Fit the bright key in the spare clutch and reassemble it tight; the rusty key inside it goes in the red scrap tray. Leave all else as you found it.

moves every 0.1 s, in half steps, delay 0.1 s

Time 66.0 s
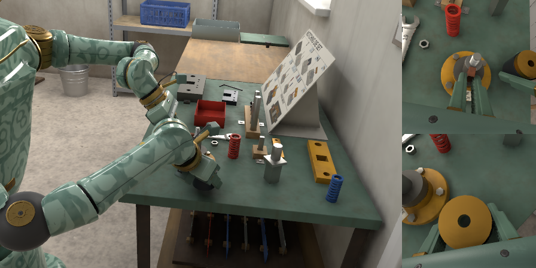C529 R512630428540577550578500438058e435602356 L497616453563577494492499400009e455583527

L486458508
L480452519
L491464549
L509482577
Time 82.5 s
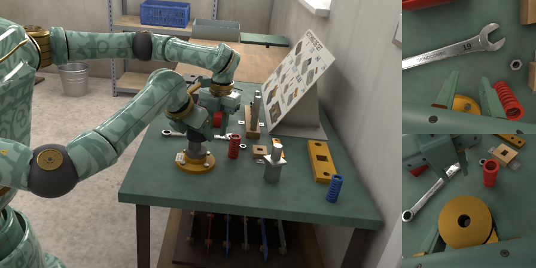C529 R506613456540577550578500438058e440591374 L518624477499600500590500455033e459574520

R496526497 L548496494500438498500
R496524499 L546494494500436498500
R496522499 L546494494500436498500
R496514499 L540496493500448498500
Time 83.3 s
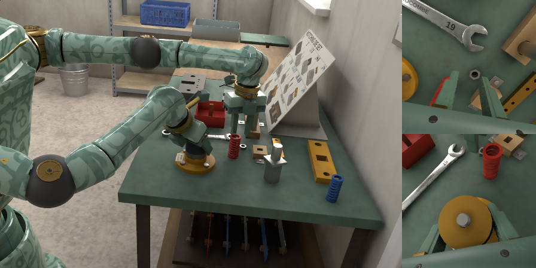C529 R506622456540577550578500438058e439596374 L536624475499600500595501531033e465571490

hold
hold
L498498500
hold
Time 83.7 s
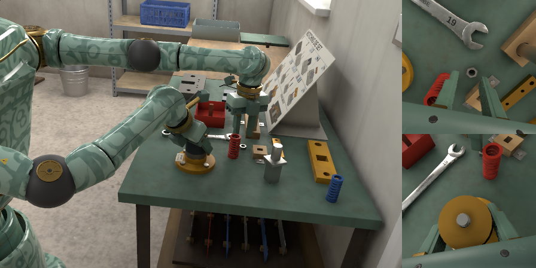C529 R506622456540577550578500438058e439596374 L537624475500600500593500536033e464570483

hold
L504510501503502494497e503512529
L508524501504502491500e503522549
L508532501501500492500e502522533
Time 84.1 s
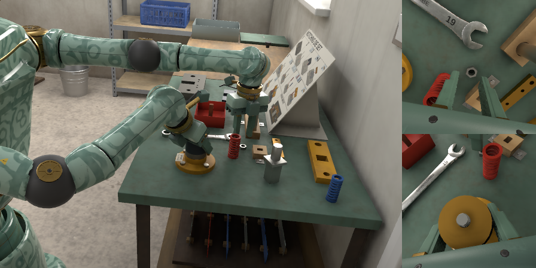C529 R506622456540577550578500438058e438596374 L537626475502600501594497535030e465573489

L504530501501500496500e501518506
L500526498
L500522500
L500512500
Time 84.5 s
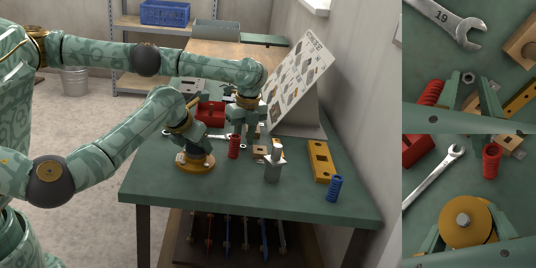C529 R506622456540577550578500438058e439596374 L538632475505600502593495535030e465576489

hold
hold
hold
R498502500500500500516 L498498500500500500470
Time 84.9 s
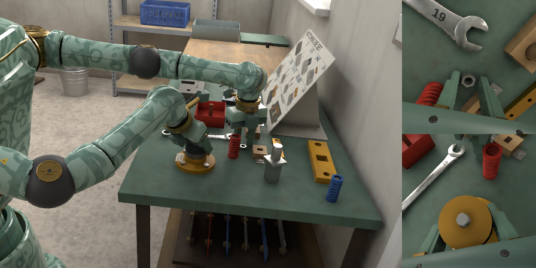C529 R506622456540577550578500438058e439596374 L539634475505600502593495535030e465576488

hold
hold
hold
R486492485 L498494502
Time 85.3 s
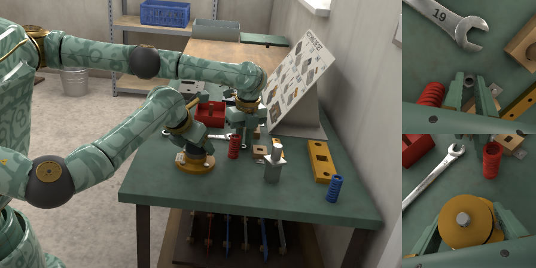C529 R506623456540577550578500438074e438596374 L538634475505600502593495535018e465576487

R467482458 L496486501
R451472432 L490466500
R442462417 L480442498
R438454412 L471422503498492500500
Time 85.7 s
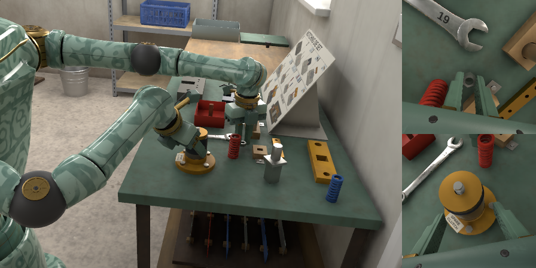C529 R499618446540576550578500438074e438597363 L537629475505600502593495535018e465575492

R441450410 L465410504498476502500
R444452413500500502500 L460408499498452502500e492450543
R450454418e473488424 L457412490495424503500e490442535
R456460429 L449424481493406505500e489444530
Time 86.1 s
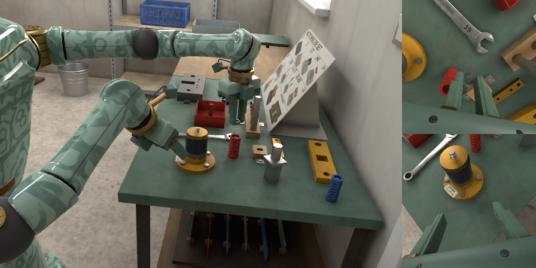C529 R485607425541576550578500437074e431594339 L529609474504600502577496564018e463565507

R465470445 L439440465495400505500e485448526
R478478466 L434460450497400504500
R489488484 L434480439498400502500
L436494436496402501500
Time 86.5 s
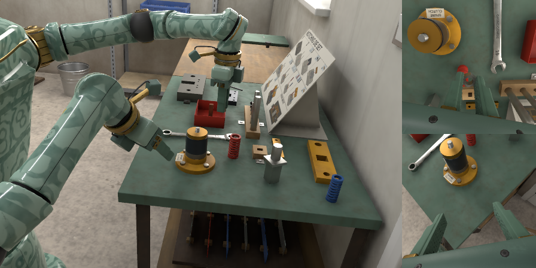C529 R481603417540576550578500437074e428593332 L517600467501600501524499597018e461557511

L438500436496406499500
L445502444498420500500
L455500455498446502500
L471500470500470502500
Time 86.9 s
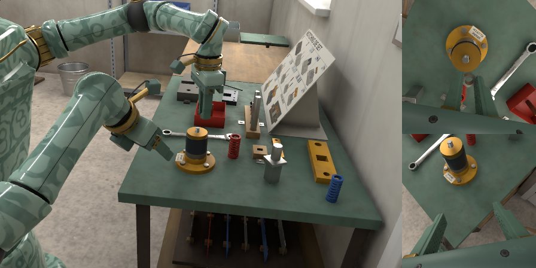C529 R480603417540577550578500438074e428593332 L505601455500600500463500593018e459550511

L488500488500488500500
hold
hold
hold
hold
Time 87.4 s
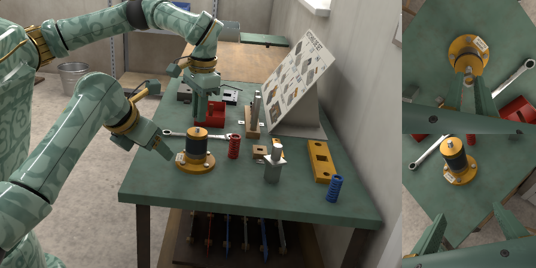C529 R480603417540577550578500438074e428593332 L502601452500600500455500589018e459548510

hold
R500500500 L500498498
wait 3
L498508502
L498520502
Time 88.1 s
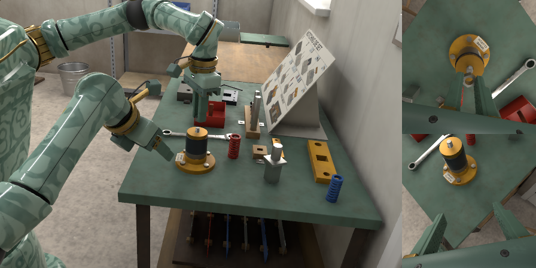C529 R481603417540577550578500438074e428593332 L503601452500600500455500589018e459548509

L498526502
L498524500
L498520500
L500518502
